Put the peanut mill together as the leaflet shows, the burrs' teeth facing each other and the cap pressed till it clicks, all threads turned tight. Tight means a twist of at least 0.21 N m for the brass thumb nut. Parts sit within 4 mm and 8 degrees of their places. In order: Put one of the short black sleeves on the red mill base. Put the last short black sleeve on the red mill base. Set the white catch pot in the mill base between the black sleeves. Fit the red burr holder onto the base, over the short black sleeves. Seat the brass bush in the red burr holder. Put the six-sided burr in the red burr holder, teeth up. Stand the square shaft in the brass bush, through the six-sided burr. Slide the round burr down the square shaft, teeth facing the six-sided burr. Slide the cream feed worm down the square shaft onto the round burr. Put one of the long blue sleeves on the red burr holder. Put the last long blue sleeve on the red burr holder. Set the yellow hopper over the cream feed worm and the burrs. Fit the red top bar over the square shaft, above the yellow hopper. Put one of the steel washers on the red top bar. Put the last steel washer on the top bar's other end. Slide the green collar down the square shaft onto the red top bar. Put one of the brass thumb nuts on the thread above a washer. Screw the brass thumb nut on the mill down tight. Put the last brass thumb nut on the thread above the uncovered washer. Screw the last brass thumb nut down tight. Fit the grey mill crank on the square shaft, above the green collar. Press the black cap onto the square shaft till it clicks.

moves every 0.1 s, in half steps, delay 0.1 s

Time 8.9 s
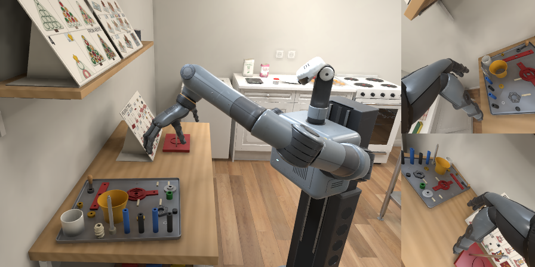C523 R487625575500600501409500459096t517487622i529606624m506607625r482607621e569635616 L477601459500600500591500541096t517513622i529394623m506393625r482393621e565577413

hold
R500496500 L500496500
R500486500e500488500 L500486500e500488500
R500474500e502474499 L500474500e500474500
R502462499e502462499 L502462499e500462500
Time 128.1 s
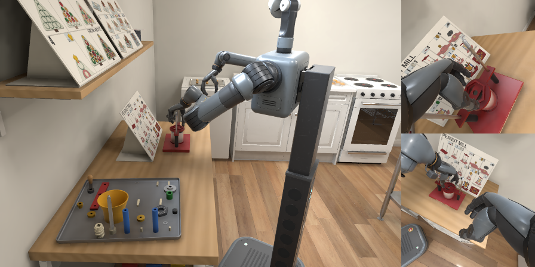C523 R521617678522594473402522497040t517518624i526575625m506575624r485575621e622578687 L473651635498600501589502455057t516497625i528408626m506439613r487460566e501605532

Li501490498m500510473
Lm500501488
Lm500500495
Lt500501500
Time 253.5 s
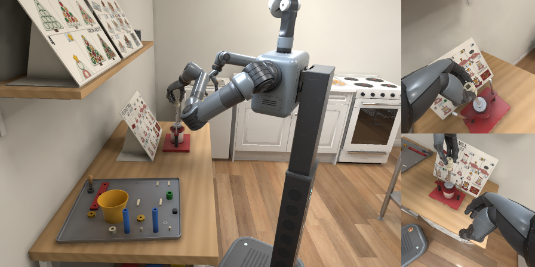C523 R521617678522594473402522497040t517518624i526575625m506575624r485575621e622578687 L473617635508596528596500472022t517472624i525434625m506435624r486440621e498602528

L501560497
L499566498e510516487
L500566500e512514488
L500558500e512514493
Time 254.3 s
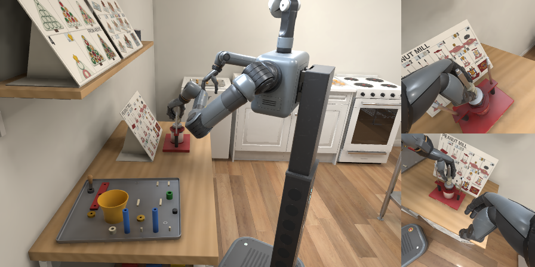C523 R521617678522594473402522497040t517518624i526575625m506575624r485575621e622578687 L473641634508596528596500472022t517472624i525434625m506435624r486440621e503609524

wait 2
Lt501492498i500504499
Lt500497500i500501500m500501500
Lt500501500i500499500m500499500r500499500
Lt500501500i500499500m500498500r500498500
Lt500502500i500498500m500498500r500497500
Lt500502500i500497500m500497500r500497500
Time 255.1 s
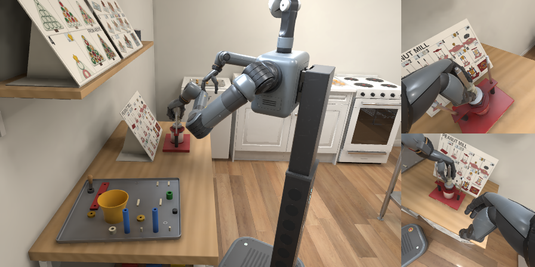C523 R521617678522594473402522497040t517518624i526575625m506575624r485575621e622578687 L473641634508596528596501472024t517474624i525432625m506434625r486439621e503609524

Lt500506500i501494500m500494500r499493500
Lt500508500i501493500m500492500r499487500
Lm500493500r499490500
Lr499492500
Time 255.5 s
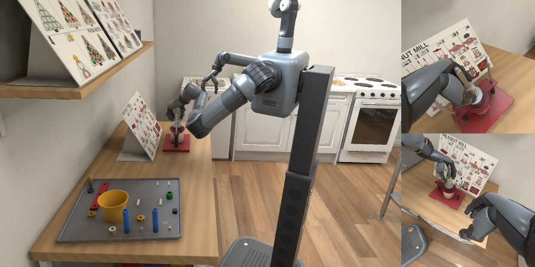C523 R521617678522594473402522497040t517518624i526575625m506575624r485575621e622578687 L473641634508596528596501472035t517479624i526427625m506428625r485431621e504610524

hold
hold
L500496500
L500482500
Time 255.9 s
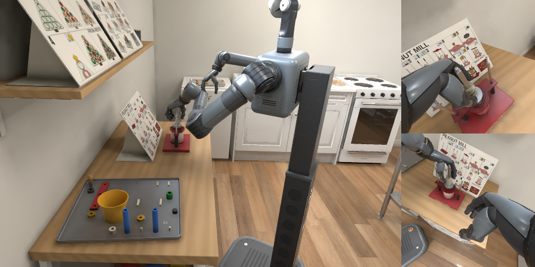C523 R521617678522594473402522497040t517518624i526575625m506575624r485575621e622578687 L473641634508596528596501472042t517483624i526424625m506424625r485424621e504610524

L499462498
L499426494
L498400482e476470499
L491422444499502498500
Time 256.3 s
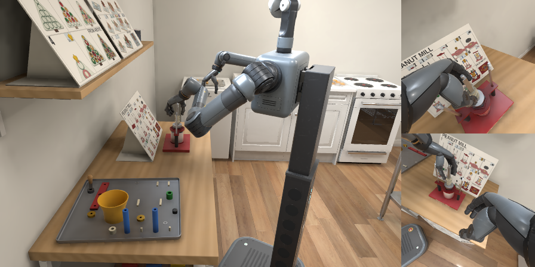C523 R520617678522594473402522497040t517518624i526575625m506575624r485575621e622578687 L473629633507596529596501472042t517483624i526424625m506424625r485424621e500606524

L484460404499504498500
L479494379502506499500
L478512373502506499500
L479518374e535484373
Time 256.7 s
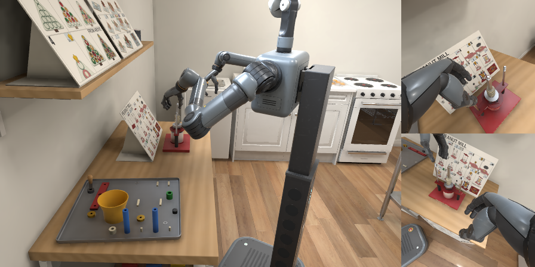C523 R521617679522594473402522497040t517518624i526575625m506575624r485575621e623578687 L470622616509595529595500470042t517483624i526424625m506424625r485423621e501605508

L479518379499504498500
L482520382501506497500
L481520381502506499500
L479518379500506500500
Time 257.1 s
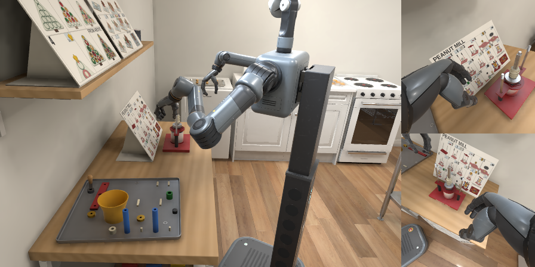C523 R520617678522594473402522497040t517518624i526575625m506575624r485575621e622578687 L465626589511595529594500467042t517483624i526424625m506424625r485423621e511600481

L478518377500504500500
L478518377502504499500
L479520379501506497500
L479520379
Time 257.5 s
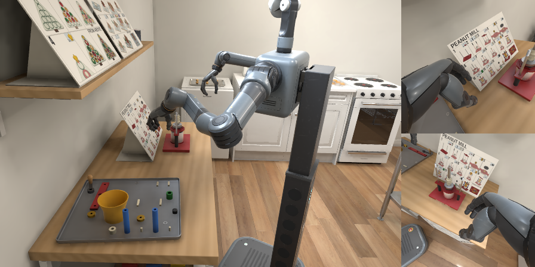C523 R520617678522594473402522497040t517518624i526575625m506575624r485575621e622578687 L460630562512594531593500463042t517483624i526424625m506424625r485423621e526588460

L478518380500504500500
L478520380500504500500
L478520380502504499500
L478518377501506497500
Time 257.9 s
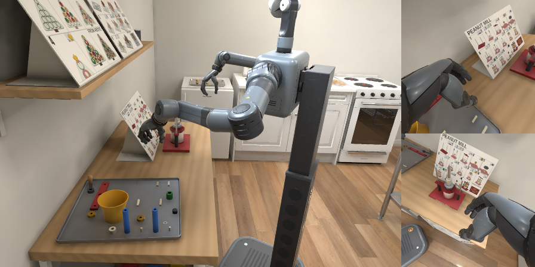C523 R521617678522594473402522497040t517518624i526575625m506575624r485575621e622578687 L456634535513594531592500460042t517483624i526424625m506424625r485423621e539576451

L478518377
L478518380499504498500
L479518379500506500500
L479518379502506499500
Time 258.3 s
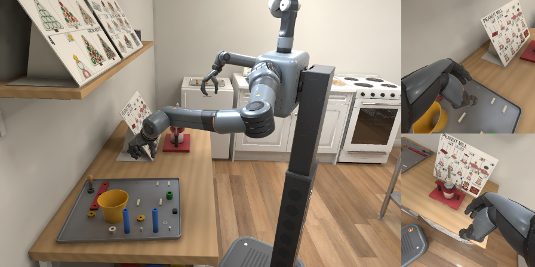C523 R521617678522594473402522497040t517518624i526575625m506575624r485575621e622578687 L451638507515594531590500457042t517483624i526424625m506424625r485424621e546574449

L479520379501506497500
L477518378
L477518378500504500500
L478518377500506500500e454512517
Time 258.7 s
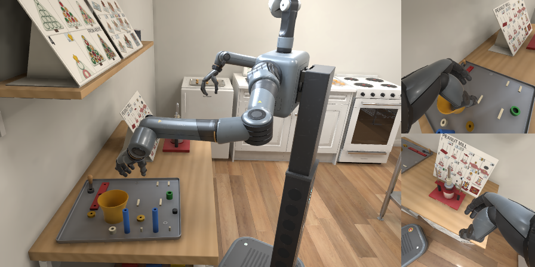C523 R521617678522594473402522497040t517518624i526575625m506575624r485575621e622578687 L446642480517593532588500453042t517483624i526424625m506424625r485424621e545581451

L479520379
L481520389499504498500
L483522407
L489532441499502498500
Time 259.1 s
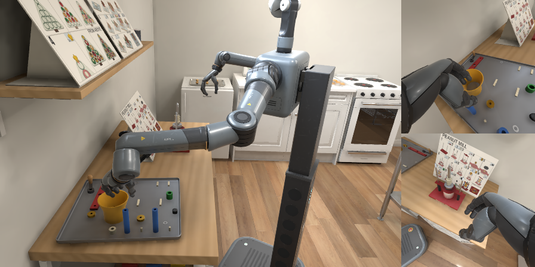C523 R521617678522594473402522497040t517518624i526575625m506575624r485575621e622578687 L441647452519593533586500449042t517483624i526424625m506424625r485424621e528584458

L497540476
L501530494
hold
hold
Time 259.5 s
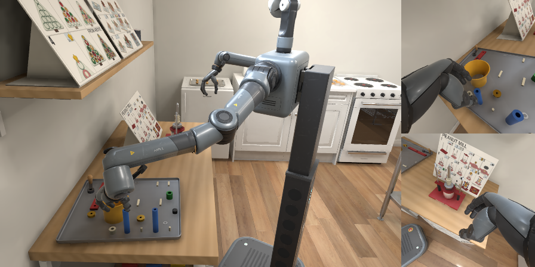C523 R520617678522594473402522497040t517518624i526575625m506575624r485575621e623578687 L440653447520592533586500449042t517483624i526424625m506424625r485424621e521586462

hold
L500508504t500496500i500503500m500502500r500502500
L505518511i500502500m500501500r500504500
L508524514501498502500t501491499i500504500m500502500
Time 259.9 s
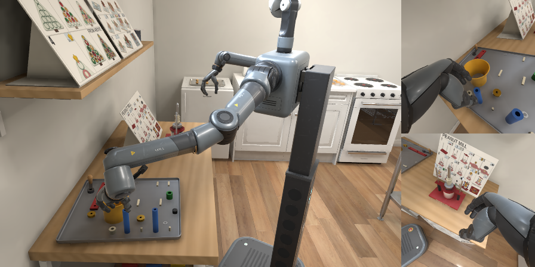C523 R521617678522594473402522497040t517518624i526575625m506575624r485575621e622578687 L441654447520593532586499449041t517482624i526425625m506424625r485424621e522586462

L510524513t500499500i500501500m500501500
L508526509t500495499i500503500m500502500
L503524505t500502500i500501500m500502500
L499520503t500502500
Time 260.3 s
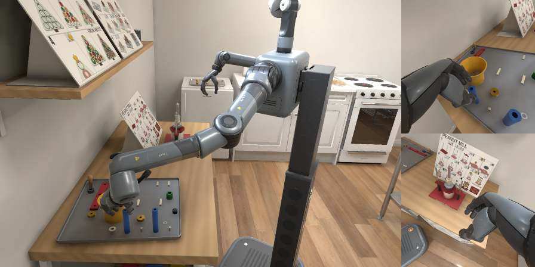C523 R521617678522594473402522497040t517518624i526575625m506575624r485575621e622578687 L442659450519593533586500450033t517477623i526428625m506426625r485427621e525589462

L498514501
Li500499500
hold
hold
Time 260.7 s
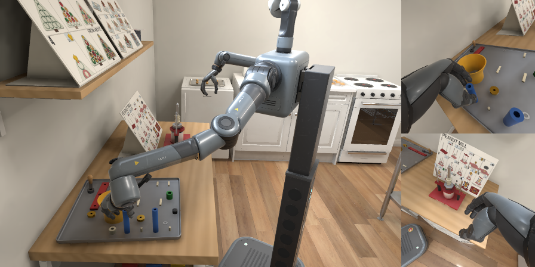C523 R520617678522594473402522497040t517518624i526575625m506575624r485575621e622578687 L442663450519592533586500450034t517478623i526429625m506428624r485427621e524590463

Lt500496500i499505500m500505500r500505500
hold
Lt500496500i499506500m500505500r500505500
Lt500496500i499506500m500505500r500505500
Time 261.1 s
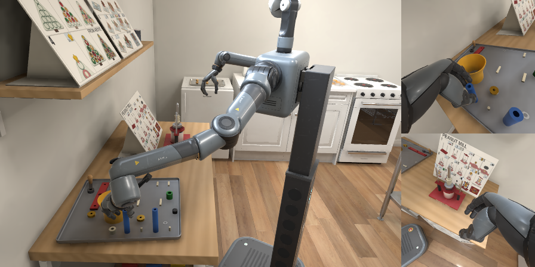C523 R521617678522594473402522497040t517518624i526575625m506575624r485575621e622578687 L442663450519593533586500450028t517476623i525431625m506431625r485431621e524590463

Lt500496500i499506500m500505500r500505500
Li499506500m500505500r500505500
Lt500496500i499506500m500505500r500505500
Lt500496500i499506500m500505500r500505500
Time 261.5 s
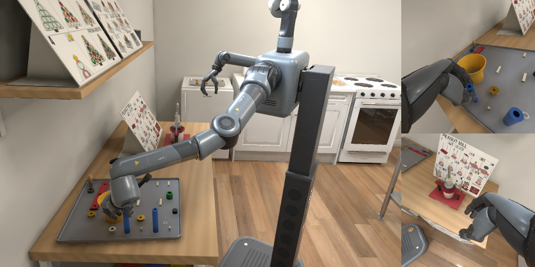C523 R521617678522594473402522497040t517518624i526575625m506575624r485575621e622578687 L442663450519593533586500450018t517472623i525438625m506437625r486436621e524590463

Lt500501500i500501499m500505500r500505500
Lm500505500r500505500
Li500500499m500505500r500505500
Lt500495499i500503499m500500499r500505500
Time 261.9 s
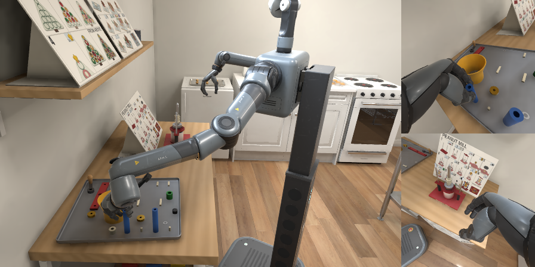C523 R521617678522594473402522497040t517518624i526575625m506575624r485575621e622578687 L442662450519593533586500450015t517473624i525440625m506442625r486442621e524590463

Lt501488498i499506499m500500499
hold
L500496500t501488497i499507498m500502499
L500490500i499509497m500504498
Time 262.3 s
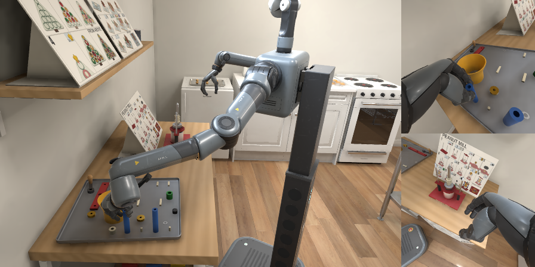C523 R521617678522594473402522497040t517518624i526575625m506575624r485575621e622578687 L442663450519593533586500450012t517470624i525440625m506442625r487447621e524590463

L500480500t501489497i499510497m500505498r500501500
L503470501500502500500
L503466501t502489497
L503468501
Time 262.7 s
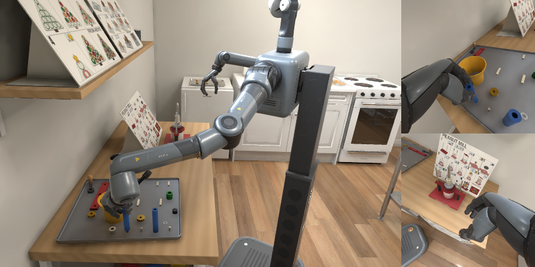C523 R520617678522594473402522497040t517518624i526575625m506575624r485575621e622578687 L442658450519593533586500449011t516470623i525441625m506442625r487448621e526589461

L501478502
L500490500
L500498500
hold
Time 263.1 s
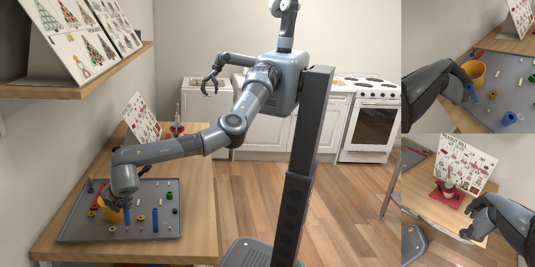C523 R521617678522594473402522497040t517518624i526575625m506575624r485575621e622578687 L443654450519593533586500449011t516470623i525441625m506442624r487448621e528587459

hold
L503486512500502500500e512488488
L507472531500506500500
L516468565500510500500
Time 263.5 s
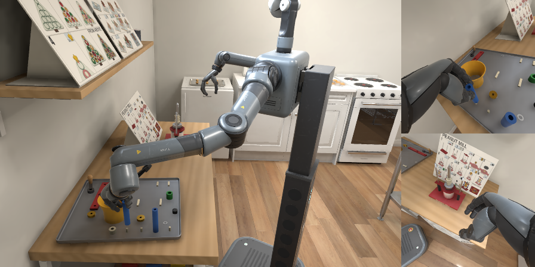C523 R520617678522594473402522497040t517518624i526575625m506575624r485575621e622578687 L443652452519593532585500448011t516470623i525441625m506443624r487448621e531585457

L524470596500514500500t503488497
L528470610500518500500t503486496i499510496
L525470614500518500500t503485496i499511496m500505498e530482484
L524472612500518500500t503484495
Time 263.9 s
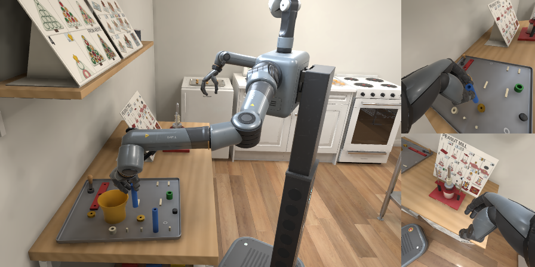C523 R521617678522594473402522497040t517518624i526575625m506575624r485575621e622578687 L447646470522593530580500440011t516470623i525441625m506443624r487448621e539584453

L523472610502518499500
L525470609503516501500
L526470611501518502500e498484497
L525470609500518500500e486482499
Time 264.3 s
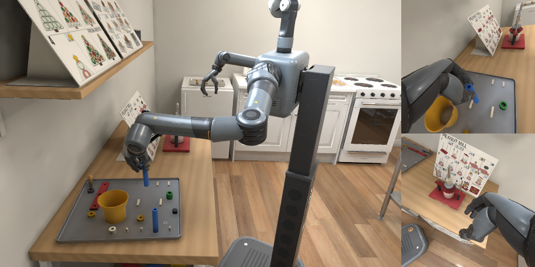C523 R520617678522594473402522497040t517518624i526575625m506575624r485575621e622578687 L453640494526593526571500430011t517469623i525441625m506443625r487448621e542581451

L525470609502518499500e478486502
L525470609502516499500e474488504
L525470609500516500500e468488508
L525470609501518502500t503486496e458482512
